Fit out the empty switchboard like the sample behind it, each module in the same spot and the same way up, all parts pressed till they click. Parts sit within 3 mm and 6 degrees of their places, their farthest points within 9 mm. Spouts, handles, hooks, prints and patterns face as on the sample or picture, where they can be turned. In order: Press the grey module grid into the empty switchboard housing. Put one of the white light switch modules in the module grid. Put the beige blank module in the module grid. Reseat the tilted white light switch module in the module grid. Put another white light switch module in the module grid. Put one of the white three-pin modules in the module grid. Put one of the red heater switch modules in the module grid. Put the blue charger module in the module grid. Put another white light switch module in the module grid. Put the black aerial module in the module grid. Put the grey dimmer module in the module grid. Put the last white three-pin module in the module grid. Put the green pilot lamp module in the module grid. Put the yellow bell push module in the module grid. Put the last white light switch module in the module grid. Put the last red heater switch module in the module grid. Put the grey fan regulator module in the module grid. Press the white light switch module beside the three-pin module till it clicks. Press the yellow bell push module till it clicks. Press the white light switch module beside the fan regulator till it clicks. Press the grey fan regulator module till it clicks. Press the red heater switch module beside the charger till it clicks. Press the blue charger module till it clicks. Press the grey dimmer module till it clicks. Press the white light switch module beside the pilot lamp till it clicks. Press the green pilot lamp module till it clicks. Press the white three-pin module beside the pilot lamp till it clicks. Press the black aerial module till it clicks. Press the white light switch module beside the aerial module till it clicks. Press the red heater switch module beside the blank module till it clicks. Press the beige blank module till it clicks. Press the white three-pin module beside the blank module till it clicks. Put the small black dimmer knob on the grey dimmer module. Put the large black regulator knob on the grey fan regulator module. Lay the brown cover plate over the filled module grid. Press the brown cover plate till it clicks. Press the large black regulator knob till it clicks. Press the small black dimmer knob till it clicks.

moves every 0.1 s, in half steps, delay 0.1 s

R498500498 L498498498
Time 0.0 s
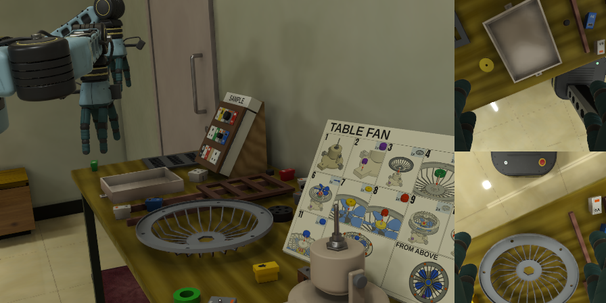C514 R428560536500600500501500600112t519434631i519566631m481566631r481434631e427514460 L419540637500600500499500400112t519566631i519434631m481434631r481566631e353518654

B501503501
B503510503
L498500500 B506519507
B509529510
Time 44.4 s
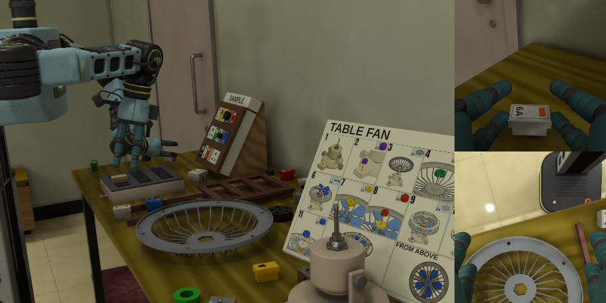C514 R441569535474597496485500599112t519434631i519566631m481566631r481434631e408515477 L443606708556526579581500442036t519526631i519474631m481471632r481528632e397538716

L498526500502502498500m500511497r500490497e493524493
L498522502e493520495
L498514502m500512497r500489497
hold
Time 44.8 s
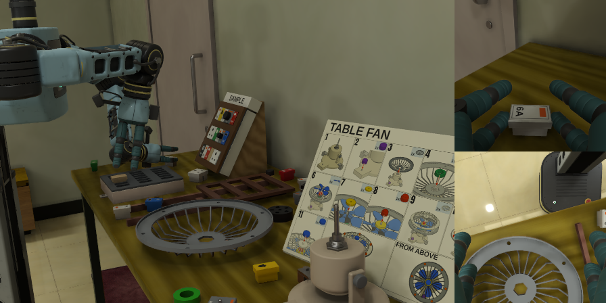C514 R441569535474597496485500599112t519434631i519566631m481566631r481434631e408515477 L443610708557524578581500441036t519526631i519474631m481472631r481528631e396541715

Lm500512497r500488497
hold
Lm500513497r500487497
hold
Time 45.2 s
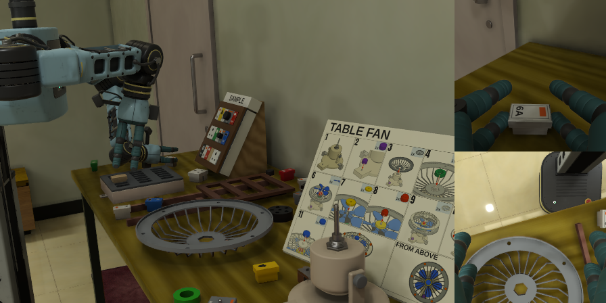C514 R441569535474597497485500599112t519434631i519566631m481566631r481434631e408515477 L443610708557524578581500441036t519526631i519474631m481472631r481528631e396541715

Lt500503500i500497500m500511497r500489498
Lt500515500i500485501m500498499r500502500
L498502500t500520499i500479500m500488499r500512500e492504501
L498500500t500516500m500485500r500515500e488506502
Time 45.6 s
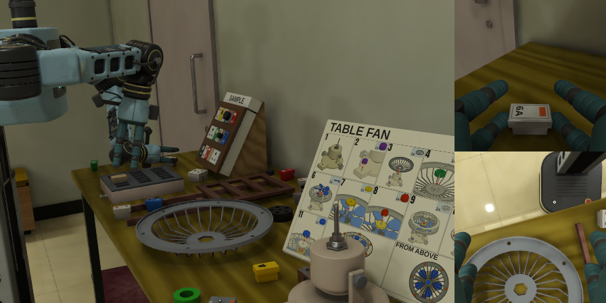C514 R441569535474597497485500599112t519434631i519566631m481566631r481434631e408515477 L443610708557525578581500441059t519539631i519463632m481469631r481531631e396542715

L498496502m500485500r500515500e485504504
L498494502m500490500r500510500e487504504
L498492500m500494500r500506500e487502506
L498476500498500502500e478494513
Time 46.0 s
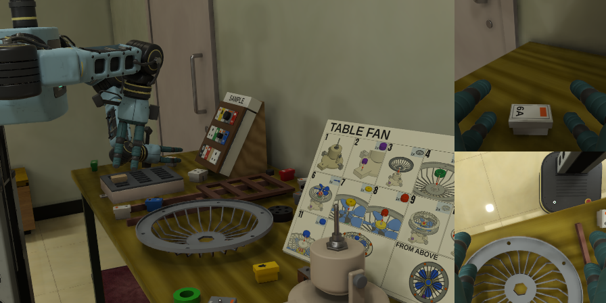C514 R441569535474597496485500599112t519434631i519566631m481566631r481434631e408515477 L443610708557525578581500441077t519547631i519454631m481455631r481545631e394542716

L500454502496500503500e469476524
L503450508475500519500e452444540
L510462517451500536500
L514480520433502548500
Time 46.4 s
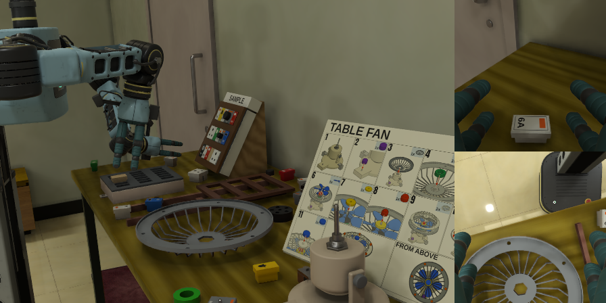C514 R441569535474597496485500599112t519434631i519566631m481566631r481434631e408515477 L444604709553539575581501441077t519547631i519453631m481453631r481547631e387535721

L514492518429502551500
L513500512438504542500
L509508507451502532500
L505508505469502518500
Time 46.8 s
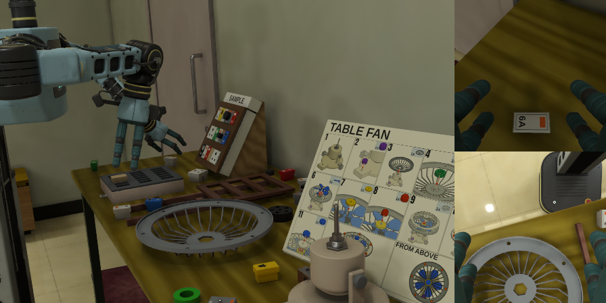C514 R441569535474597496485500599112t519434631i519566631m481566631r481434631e408515477 L446604711539575554580501440077t519547631i519453631m481453631r481547631e376524726

hold
L500502502
hold
L498500500
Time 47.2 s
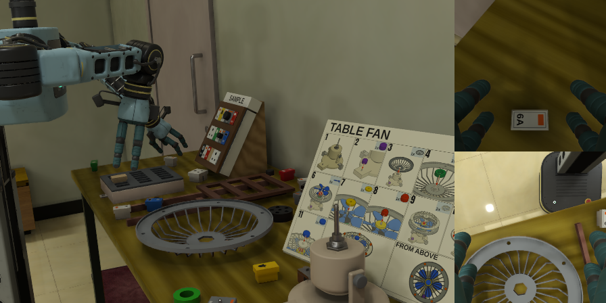C514 R441569535474597496485500599112t519434631i519566631m481566631r481434631e408515477 L446605712536580548580500440077t519547631i519453631m481453631r481547631e374523727

hold
hold
hold
L498500498
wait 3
L498512500t500493500i500509500m500508500r500492500
L498524500t500489500i500512500m500512500r500489500
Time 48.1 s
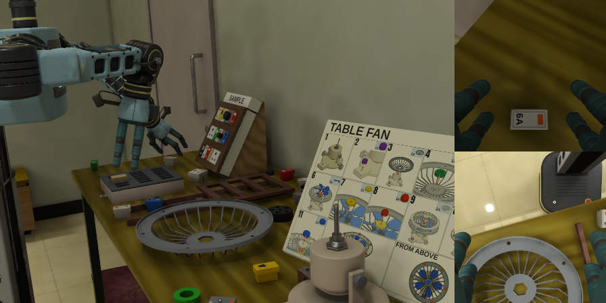C514 R441569535474597496485500599112t519434631i519566631m481566631r481434631e408515477 L446605711536580548580500440077t519547631i519453631m481453631r481547631e375523727

L496530499t500489500i500512500m500512500r500489500
L496526499t500489500i500512500m500512500r500489500
L498516500500498500500t500489500i500511500m500511500r500488500
Lt500497499i500505499m500505499r500495499
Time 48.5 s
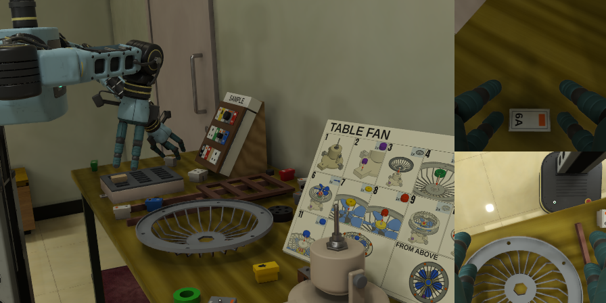C514 R441569535474597496485500599112t519434631i519566631m481566631r481434631e408515477 L446610711536580548580500440049t519533632i519467631m481467631r481534631e377525726

Lt500491498i500514497m500514497r500486497
L498496500t500485495i500522493m500523493r500477493
L498472498t500482495i500525492m500527491r500473491
L497446492500496500500t500489497i500517494m500525492r500475492
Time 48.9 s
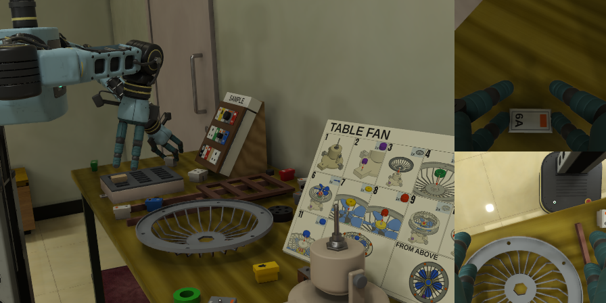C514 R441569535474597496485500599112t519434631i519566631m481566631r481434631e408515477 L446610711536580548580500441018t519519628i519485627m481472630r481528631e377525726

L493422461500476500500t500510504i500485505m500502501r500498501e520486499
L488412426500450500500i500480507r500497501e568494489
L480418389500426500500e621514467
L475430364500410502500m500504500r500495500
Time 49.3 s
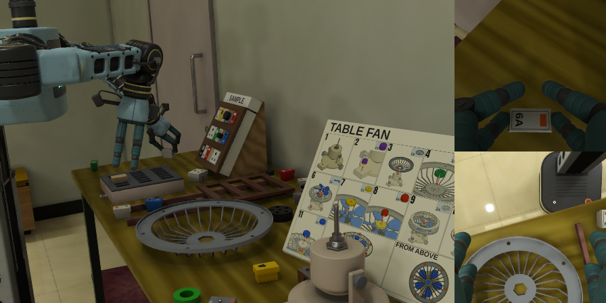C514 R441569535475597496485500599112t519434631i519566631m481566631r481434631e408515477 L445598704528580553589499455028t519524631i519479630m481471632r481529632e384524725

L471448349502402502500r500495499e668530421
L472462345502400502500m500505499r500494499e664516402
L473480355502408502500m500506499e642498400
L476496374502420502500m500507499r500494498e613486406
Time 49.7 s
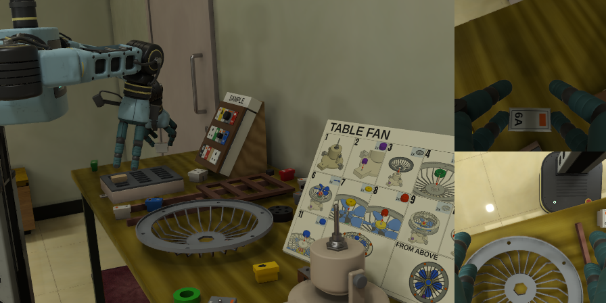C514 R441569535474597496485500599112t519434631i519566631m481566631r481434631e408515477 L440590680496581559600500507035t519526631i519474631m481471632r481529632e410527711

L481518411502442502500r500493498e578486426
L487530444502462500500m500508498e549488450
L491528475500480500500r500492498e526492471
L495516489m500509498
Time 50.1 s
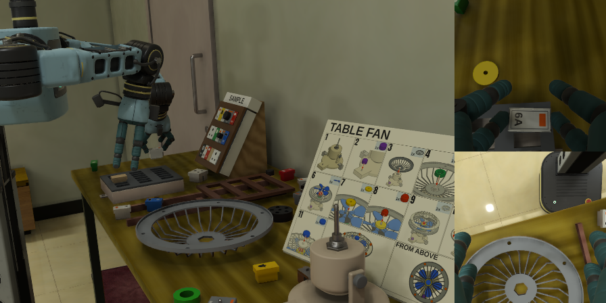C514 R441569535474597496485500599112t519434631i519566631m481566631r481434631e408515477 L437593666477579556592500538036t519526631i519474631m481471632r481528631e421525701

Lm500509498
Lr500491498
Lm500510498
Lr500490498
Lm500511497
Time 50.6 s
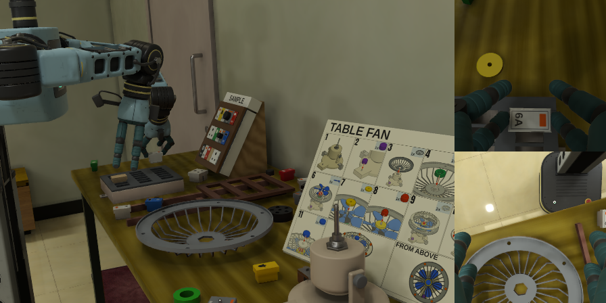C514 R441569535474597497485500599112t519434631i519566631m481566631r481434631e408515477 L437594665476580555592500540036t519526631i519474631m481472631r481528631e421525701

L498500502r500489498
L497500504
Lm500512497
Lr500488497
Lm500512497
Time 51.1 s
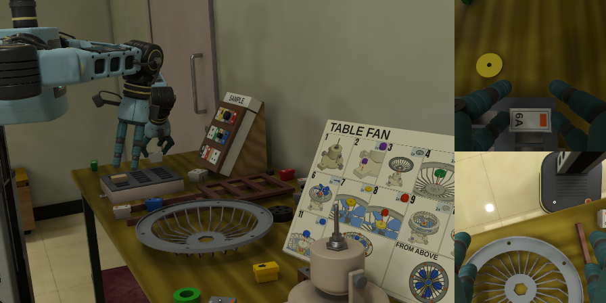C514 R441569535474597497485500599112t519434631i519566631m481566631r481434631e408515477 L437594665476580555592500540036t519526631i519474631m481472631r481528631e421525701

Lr500487497
Lm500513497
Lr500486497
L498504500m500514497
L498510500e505498495
L496518499r500485496e507494493
L498522500m500515497e507494493
L498524502r500484496e507498491
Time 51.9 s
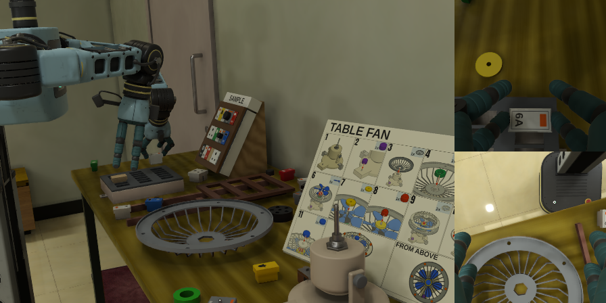C514 R441569535474597497485500599112t519434631i519566631m481566631r481434631e408515477 L437596665476580555592500540036t519526631i519474631m481472631r481528631e422524700

L498524502
L498522502m500516496r500484496
L498522500r500483496
L498522500
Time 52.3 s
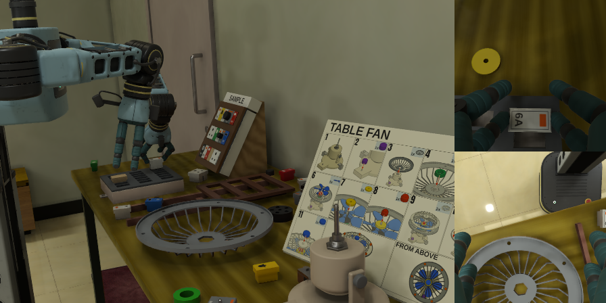C514 R441569535474597497485500599112t519434631i519566631m481566631r481434631e408515477 L437600665475580555592500540036t519526631i519474631m481472631r481528631e422525699

L498522502m500517496
L498518502r500483496
Lm500518495r500482495
hold
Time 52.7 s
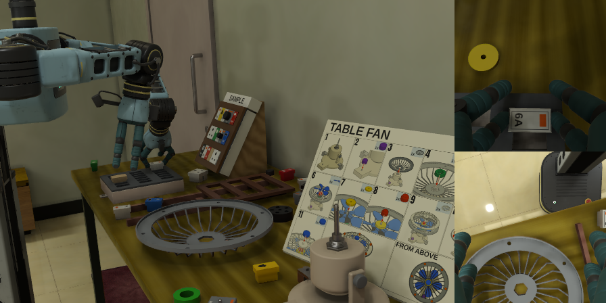C514 R441569535474597497485500599112t519434631i519566631m481566631r481434631e408515477 L437603665476580555592500540036t519526631i519474631m481472631r481528631e423526698

hold
R492498515500486502500t500506500i500494500m500494500r500506500 Lt500506500i500494500m500513496r500487497
R486500530497468504500t500512500i500488500m500488500r500512500 L498500502t500518500i500482500m500499499r500501499
R477516553497446508500t500512500 L498498502t500520500i500480500m500493500r500507500
